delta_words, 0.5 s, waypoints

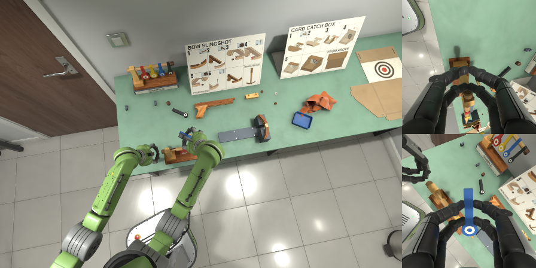R -47 944 261, -33 82 46, 46 -29 84, 10, tips 18 -13 146, 18 13 147, -18 13 146, -18 -13 146. L -225 1048 212, 20 94 29, -17 -25 95, 0, tips 19 6 146, 18 -7 146, -18 -8 146, -18 5 146. Base. Camera 2052, 0 96 28, 100 0 0

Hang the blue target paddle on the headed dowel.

R right 121 down 60 near 5 tipaway 13 cw 26 tipleft 23 close 10t500519491i500472486m500477488r500525488 L right 0 tipaway 0t500498499i500503498m500503499r500496499 B500500500
